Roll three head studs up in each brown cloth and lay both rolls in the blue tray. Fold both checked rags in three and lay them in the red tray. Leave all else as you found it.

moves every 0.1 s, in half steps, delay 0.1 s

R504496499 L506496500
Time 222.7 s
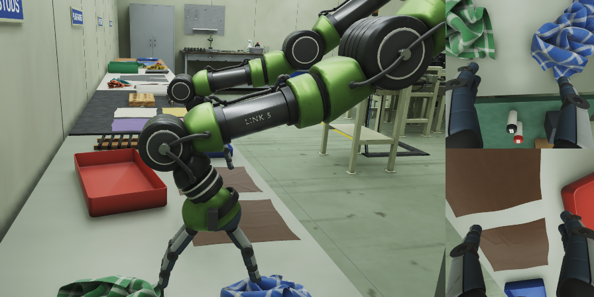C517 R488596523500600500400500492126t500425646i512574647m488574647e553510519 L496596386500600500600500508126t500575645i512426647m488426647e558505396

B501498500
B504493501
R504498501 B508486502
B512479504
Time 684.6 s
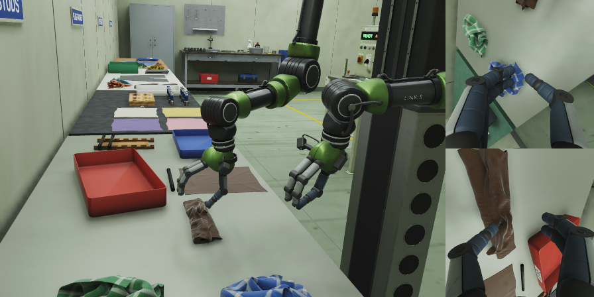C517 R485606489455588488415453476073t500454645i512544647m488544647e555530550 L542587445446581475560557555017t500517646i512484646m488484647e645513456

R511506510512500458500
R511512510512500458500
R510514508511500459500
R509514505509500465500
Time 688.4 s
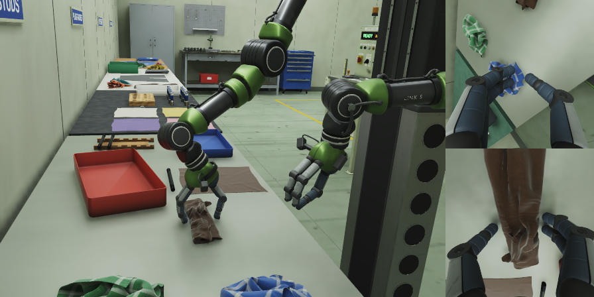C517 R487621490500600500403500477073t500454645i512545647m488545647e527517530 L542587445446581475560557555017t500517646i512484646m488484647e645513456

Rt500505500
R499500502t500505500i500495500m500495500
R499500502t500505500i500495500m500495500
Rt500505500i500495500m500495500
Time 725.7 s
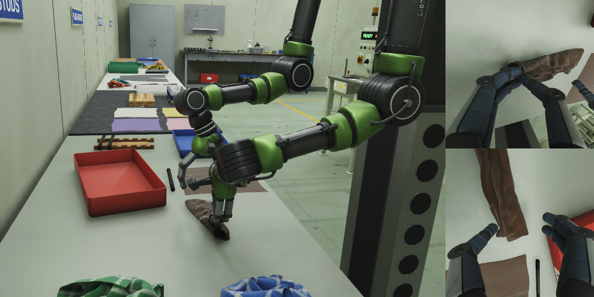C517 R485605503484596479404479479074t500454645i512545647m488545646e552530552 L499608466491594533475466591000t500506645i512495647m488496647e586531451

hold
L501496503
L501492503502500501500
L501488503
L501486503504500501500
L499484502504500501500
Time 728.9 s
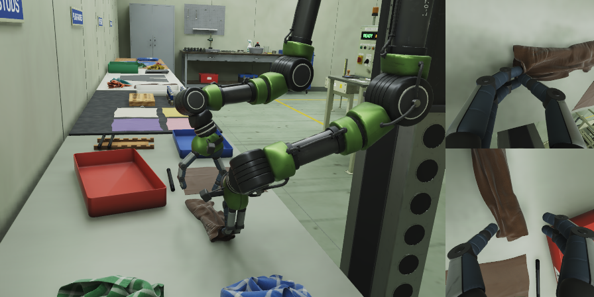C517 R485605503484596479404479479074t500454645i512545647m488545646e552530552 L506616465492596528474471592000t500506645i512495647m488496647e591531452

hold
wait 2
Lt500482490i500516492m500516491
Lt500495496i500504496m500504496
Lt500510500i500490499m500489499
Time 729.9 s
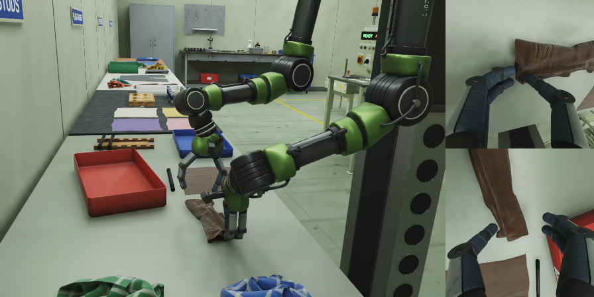C517 R485605503484596479404479479074t500454645i512545647m488545646e552530552 L507617465493596527474472593024t500522645i512481646m488480647e591531452

Li500499500
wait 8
R501500504502508501500t500508500i500492500m500491500 L502498501
R497500509504516499500t500512500i500488500m500488500 L504498499
R495500515507528498500t500512500i500488500m500488500 L505496497502500501500
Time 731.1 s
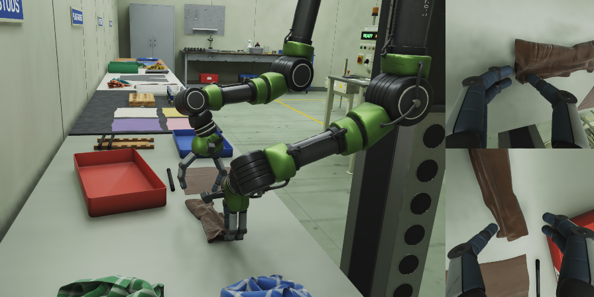C517 R485605503483596479404479480071t500455645i512544647m488543646e552530552 L507617465493596527474472593025t500521645i512480647m488480647e591531452

R493500521508538494500t500512500i500488500m500488500 L505494497504500499500
R494500523508544494500t500512500i500488500m500488500 L504494495
R496500526509548492500t500512500i500488500m500488500 L504492495504500499500
R496498526509548492500t500504499i500497499m500497499 L504492495504500501500
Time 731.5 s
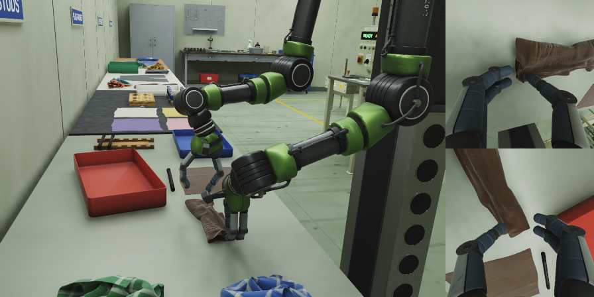C517 R484605506482597486402482496040t500471646i512529647m488528647e552530552 L507616464493596528474471592025t500521645i512480647m488480647e591531452

R498498527508548490500t500511497i500492498m500492498 L504492495506500502500
R498498527506546489500t500502500i500498500m500498500 L504492493506500502500
R500498525504544489500t500509498i500492499m500493499 L503492492506500502500
R499496523502540488500t500498501i500499501m500500501 L501490492506500502500
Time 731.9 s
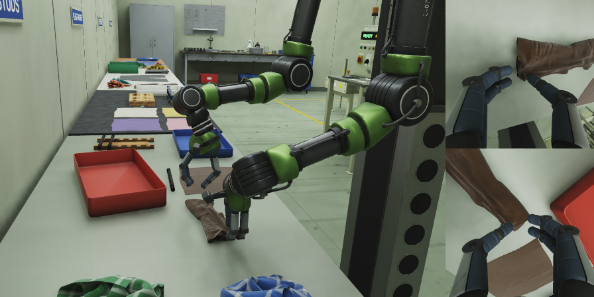C517 R483605510485599494403486520022t500481644i512521646m488520645e551530553 L508615463492595531475468591025t500521645i512480647m488480647e591531453

R499496521499538489500t500504499i500497499m500497499 L501490492506500502500
R498494518497534489500t500496502i500502501m500502501 L503490492506500502500
R499494516495532490500 L503490492506500502500
R498492512492528491500t500496501 L503490491507500504500
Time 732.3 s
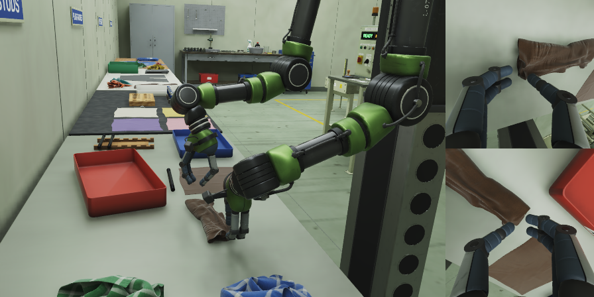C517 R483604514490599497409492540018t500483644i512518646m488518646e551530554 L508614462491594534475465590025t500521645i512480647m488480647e591531452

R497492509489526490500 L501490490507500504500
R495492509486522491500 L501490490507500504500
R493494508484520491500 L501492490508500503500
R493498508484518491500 L502494488508500503500
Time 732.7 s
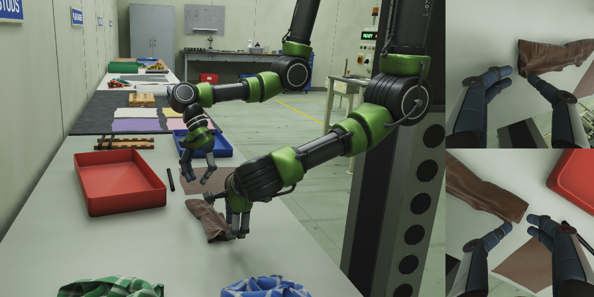C517 R482603516495600493416500554024t500479645i512520647m488520646e550530555 L508612461489592538476461589025t500521645i512480647m488480647e590531452

R495502509483518488500 L502494488508500503500
R494506511484520486500 L500496487508500503500
R495510515482522484500 L500496487508500501500
R496512518483522482500 L500496487510500501500
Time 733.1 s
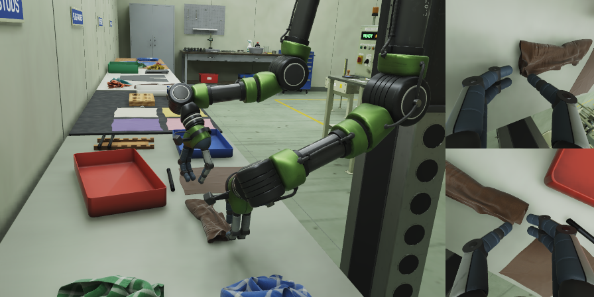C517 R481604516500599485422509561024t500479645i512520647m488520646e549529556 L508612459488590541476457587025t500521645i512480647m488480647e589531452

R498516518481524481500 L500498487510498501500
R498516520482524479500 L501498485511498504500
R497518522480526477500 L501498485511498504500
R496516524478528476500 L501498484511498504500
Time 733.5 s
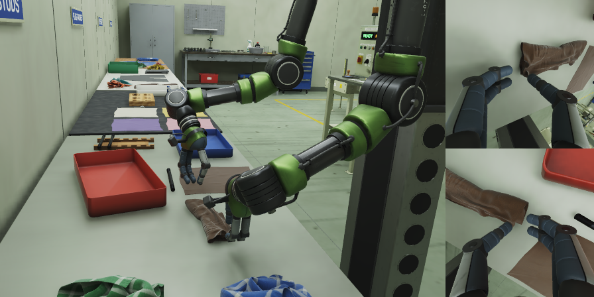C517 R481606519508596475431523569024t500479645i512520647m488520646e546529557 L507611457487588546476452585025t500521645i512480647m488480647e587531451

R498518525478530476500 L499496483512498502500
R498514527477532475500 L499496483512498502500
R499514527477532474500 L499496483511498504500
R499510529475534473500 L500496481513498504500
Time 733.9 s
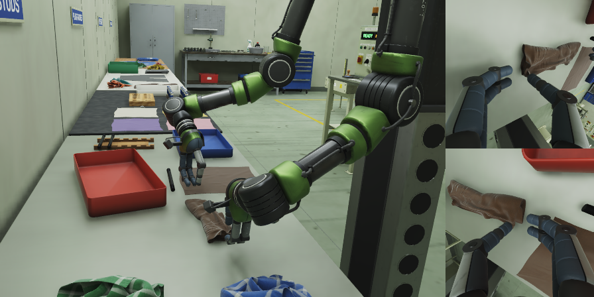C517 R480609523516590460449542575024t500479645i512520647m488520646e539527560 L507611454485584552476446580025t500521645i512480647m488480647e584531449

R496508530475534475500 L500496481513498504500
R497504528478530478500 L499496483511498504500
R496502524482526484500 L498496487
R499500515489516490500 L501496492506498502500
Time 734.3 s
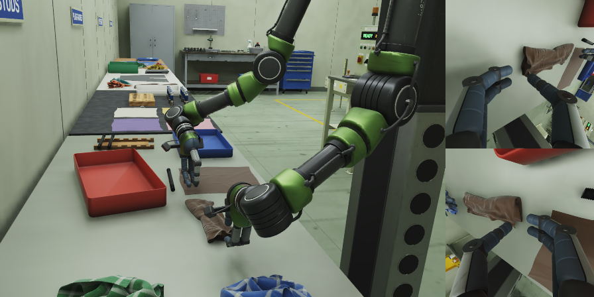C517 R480610526519583447467556576024t500479645i512520647m488520646e535526563 L507611452483580557476441577025t500521645i512480647m488480647e582530447

hold
R501498503
hold
hold
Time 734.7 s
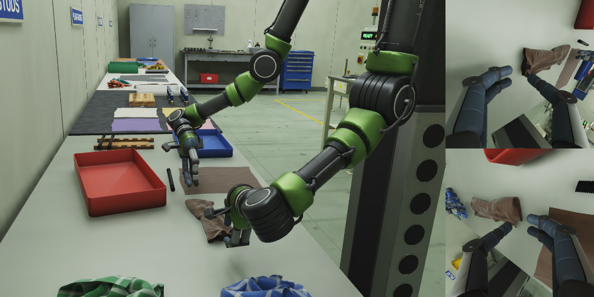C517 R479610528519579442475561575024t500479645i512520647m488520646e533525564 L506610451482579559476438575025t500521645i512480647m488480647e581530446

hold
R503496497503494503500t500492500i500509500m500509500 L499496502496508501500t500509500i500491500m500491500
R504494493508486507500t500483500i500517500m500517500 L498492506491514501500t500517500i500483500m500483500
R506490487513476513500t500479500i500521500m500522500 L496486511482524503500t500524500i500476500m500476500
R506486483518468516500i500516500m500516500 L495482515478532503500t500521500i500479500m500479500
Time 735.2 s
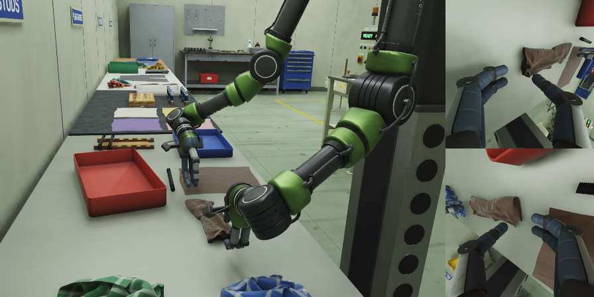C517 R479610527520581446469558575053t500464646i512534647m488534647e534525563 L506609451485581557481441579055t500537646i512465647m488465647e580530446

R506482481519462519500 L494480517473536504500
R504480480520460521500 L492480516473538504500
R504480482520462523500 L493480515473536504500
R503480484520462523500 L493480515473536504500
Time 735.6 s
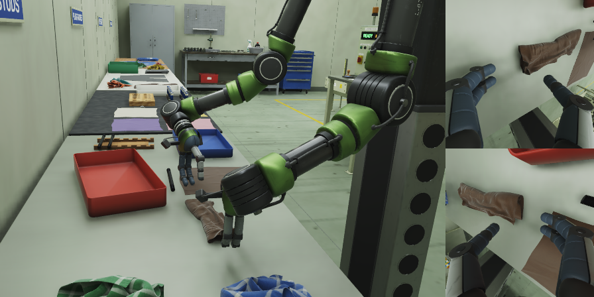C517 R480607525521589459448546572069t500456645i512543647m488543647e536526560 L505607454493588547498453588081t500550646i512452647m488452647e580530447

R502480486520464523500 L493480515473534504500i500499500
R502480488520466521500 L493482515473532504500
R501484490518468521500 L493484515474530502500
R503486492517470520500 L496486513476530503500
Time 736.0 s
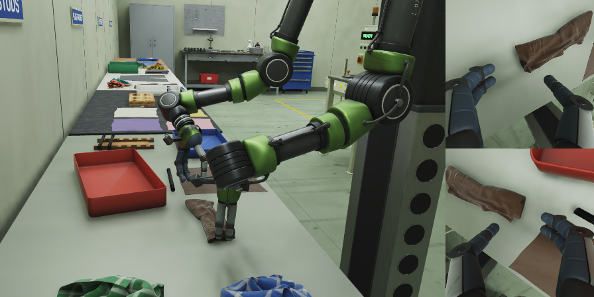C517 R480605523517594471432532566069t500456645i512543647m488543647e539527558 L504605455498593536513465593081t500550645i512451647m488452647e579530448

R502488494517472520500 L498488514477530501500
R501492496517474520500 L499492515477528501500
R503496499515476518500 L499496515477526501500
R504498501515476518500 L504498514477524499500
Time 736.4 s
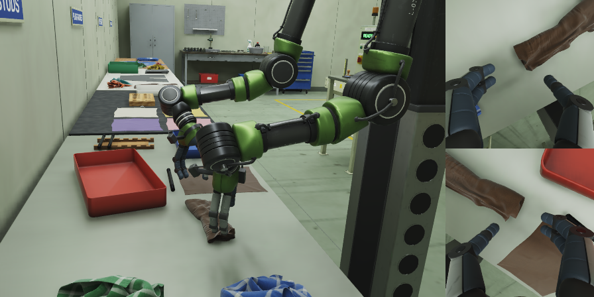C517 R480603522509598483419517556069t500456645i512543647m488543647e543528556 L503603457503598522530479593082t500550645i512451647m488452647e578530449

R504500501513476517500 L504502514477524499500
R502500501511474518500 L506504515478524497500
R501500498508472520500 L504506514479526499500
R499500496506470519500 L501506515482528503500
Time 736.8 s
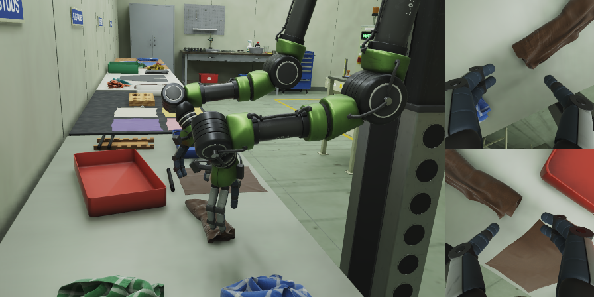C517 R480604523501599490411506545069t500456645i512543647m488543647e545529555 L504604459506599509542489590082t500550645i512451647m488452647e577530450

R500498494504466520500 L497506516484530505500
R498498493502464520500 L494506517485534508500
R499498491499460521500 L491506520487536508500
R499498489498460520500 L491506522488538511500
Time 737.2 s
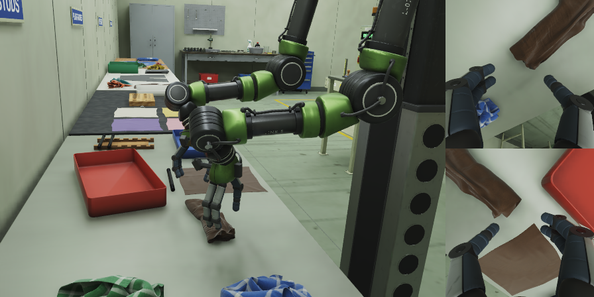C517 R479604522493599491405497530069t500456645i512543647m488543647e547529555 L503605461504600501555497584082t500550645i512451647m488452647e576530451

R500498487496456520500 L488506523491540510500
R501498485494456519500 L489506526492542510500
R502500486492454516500 L489508528494544511500
R504502487492452516500 L491510528496546511500
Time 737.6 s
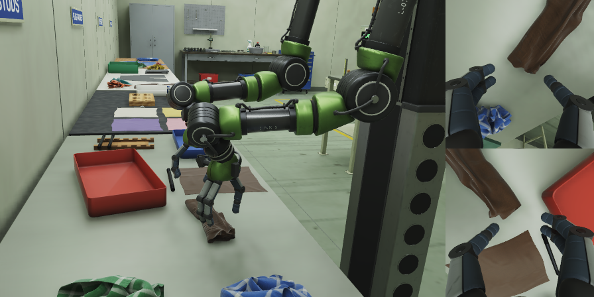C517 R478604520486598486401487508069t500456645i512543647m488543647e550529555 L501606464498600495571505570082t500550645i512451647m488452647e574530452

R508502488493450515500 L494514530497546509500
R510504489491450514500 L496516530497546508500
R511504491492456510500 L499514527499540504500
R511504493494466506500 L501512521499534502500
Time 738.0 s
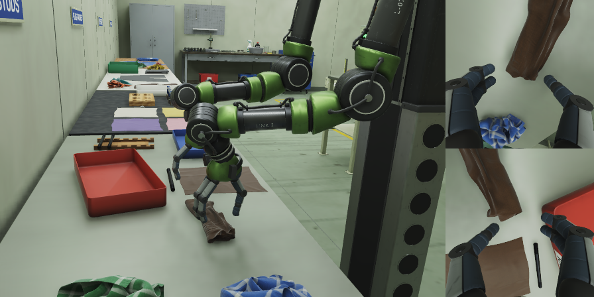C517 R479604518483596477404479483069t500456645i512543647m488543647e552530555 L499608469492600495586510550082t500550645i512451647m488452647e572529454

R508502496496478505500 L504508514
hold
hold
R503498499500498500500
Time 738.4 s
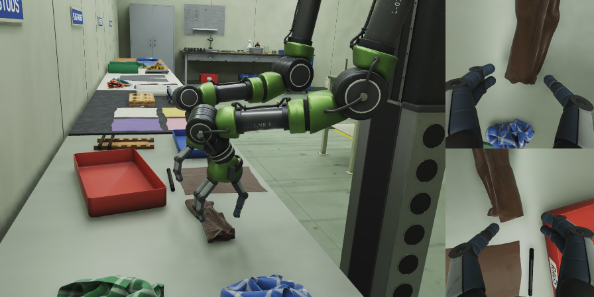C517 R480605517483595473407476471069t500456645i512543647m488543647e553530555 L499610471491599495591510539082t500550645i512451647m488452647e571529455

hold
hold
L502506501503500499500
L502514501503500497500
L504526501504500493500
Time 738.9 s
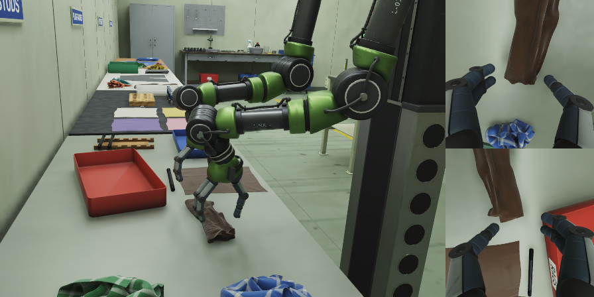C517 R480605517484595473407476471069t500456645i512543647m488543647e553530555 L500611471491600496591509539082t500550645i512451647m488452647e571529455

L504534501506500489500
L503536499506500489500
R502500501 L503536499505500491500
L501532498503500492500
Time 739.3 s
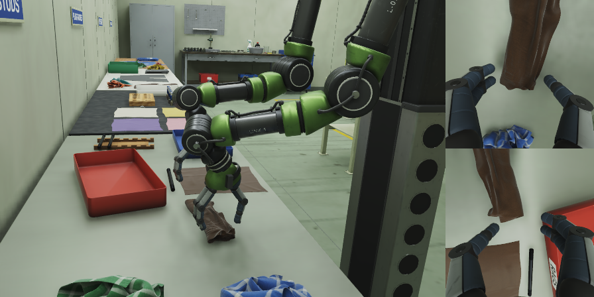C517 R480605517484595473407476471069t500456645i512543647m488543647e553530555 L500616471497600499592503540082t500550645i512451647m488452647e565528455

L502528501
L502522501501500496500
L502516501
hold
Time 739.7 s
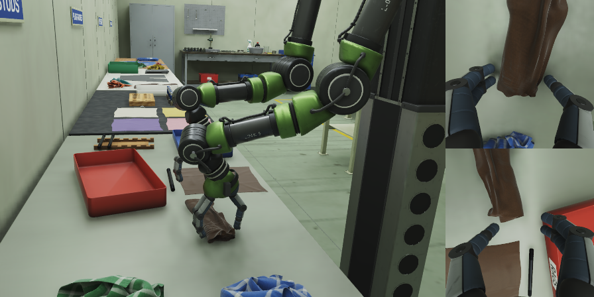C517 R480605517484595473407476471069t500456645i512543647m488543647e553530555 L500620471499600500592501540082t500550645i512451647m488452647e562527455

hold
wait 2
Lt500496500i500504500m500504500
Lt500495500
Lt500495500i500505500m500504500
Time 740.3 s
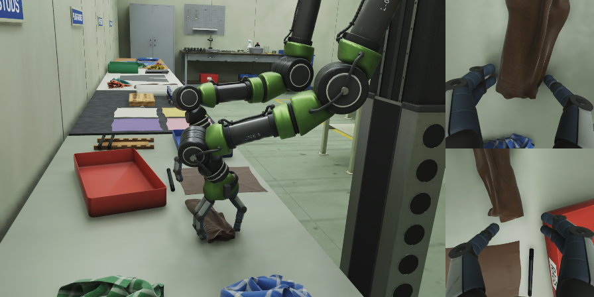C517 R480605517484595473407476471069t500456645i512543647m488543647e553530555 L500621471500600500592500540076t500547645i512454647m488454647e561526455

Lt500495500i500505500m500505500
Lt500495500i500505500m500505500
Lt500495500i500505500m500505500
Lt500495500i500505500m500505500
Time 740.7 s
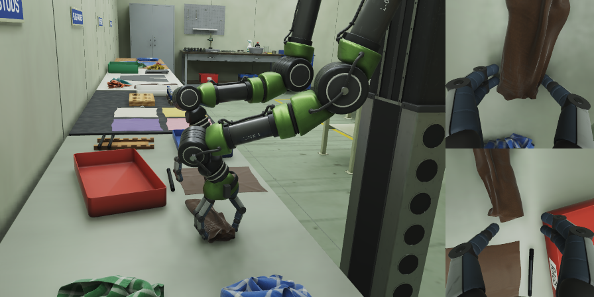C517 R480605517484595473407476471069t500456645i512543647m488543647e553530555 L500621471500600500592500540065t500542646i512459647m488459647e561526455

Lt500495500i500505500m500505500
Lt500495500i500505500m500505500
Lt500495500i500505500m500505500
Lt500495500i500505500m500505500
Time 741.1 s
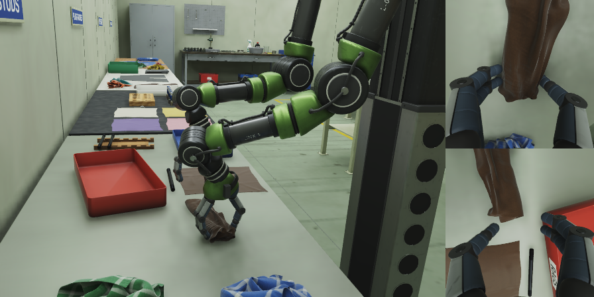C517 R480605517484595473407476471069t500456645i512543647m488543647e553530555 L500621471500600500592500540055t500536646i512465647m488465647e561526455

Lt500495500i500505500m500505500
Lt500495500i500505500m500506500
Lt500495500i500506500m500506500
L502494501t500495500i500506500m500506500
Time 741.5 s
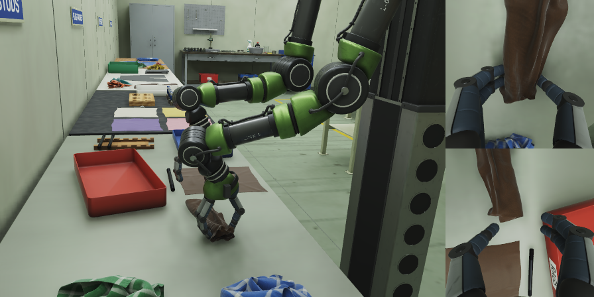C517 R480605517484595473407476471069t500456645i512543647m488543647e553530555 L500621471500600500592500540045t500532646i512471647m488470647e561526455

L502490501t500494500i500506500m500506500
L503486499t500497500i500506500m500506500
L503486499t500499499i500507499m500507499
L503486499i500507499m500507499
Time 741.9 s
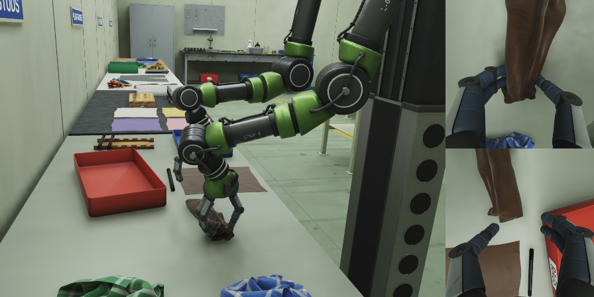C517 R480605517484595473407476471069t500456645i512543647m488543647e553530555 L500619471499600500592501540038t500530646i512475647m488475647e562527455

L502486501i500506499m500507499
L504486501i500505500m500506500
L504486501i500505500m500505500
Li500505500m500505500
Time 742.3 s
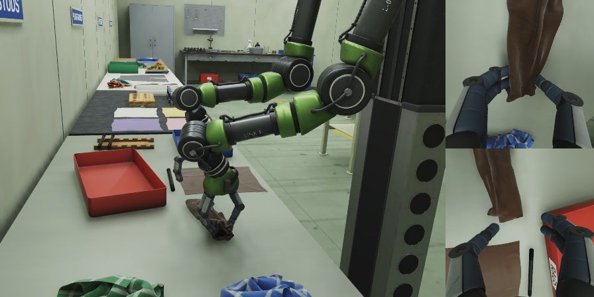C517 R480605517484595473407476471069t500456645i512543647m488543647e553530555 L500617472499600500592501540032t500530645i512482647m488481647e563527455

Li500505500m500506500
Li500505500m500506500
Li500505500m500506500
Li500505500m500506499
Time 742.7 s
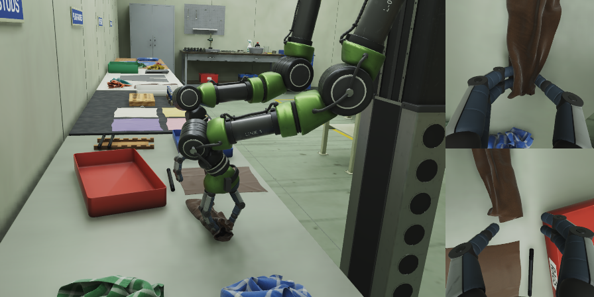C517 R480605517484595473407476471069t500456645i512543647m488543647e553530555 L500616472500600500592500540026t500530645i512488647m488487647e564527455

Li500505500m500506499
Li500505500m500506500
Li500506500m500505500
Li500506500m500505500
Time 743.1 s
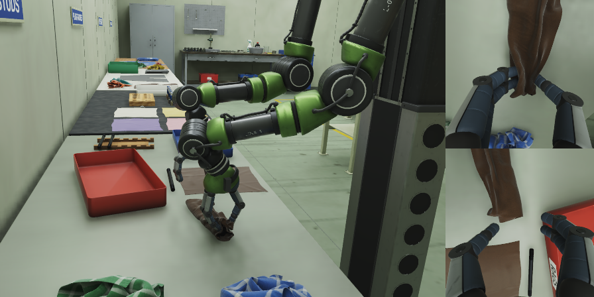C517 R480605517484595473407476471069t500456645i512543647m488543647e553530555 L500616472499600500592500540020t500530645i512493647m488493647e564527455

Li500506499m500506499
Lt500497499i500503498m500503498
Lt500487497i500509496m500509496
Lt500479494i500514493m500513493
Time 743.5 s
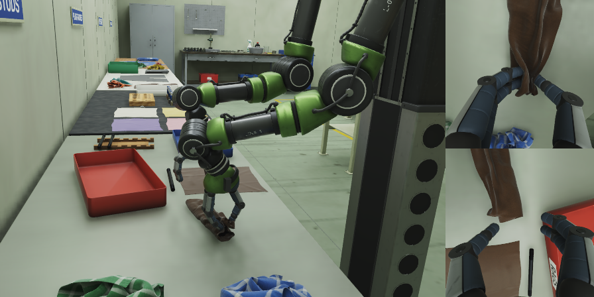C517 R480605517484595473407476471069t500456645i512543647m488543647e553530555 L500616472500600500592500540010t500526644i512499645m488499645e564527455

Lt500480493i500515492m500514493
Lt500485494i500513493m500512494
Lt500487495i500512494
hold
Lm500511495
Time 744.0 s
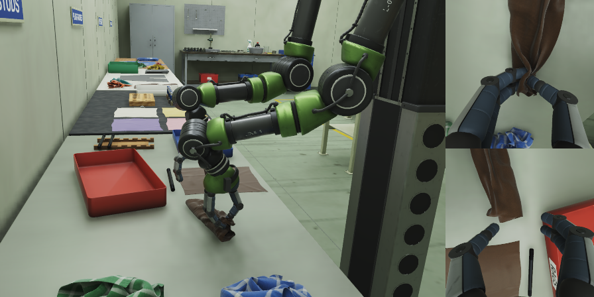C517 R480605517484595473407476471069t500456645i512543647m488543647e553530555 L500616472499600500592500540000t500518642i512505644m488505643e564527455

Lt500486495
hold
Lt500485494
Lm500511494
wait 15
L501496498502500501500
L501492498505500504500
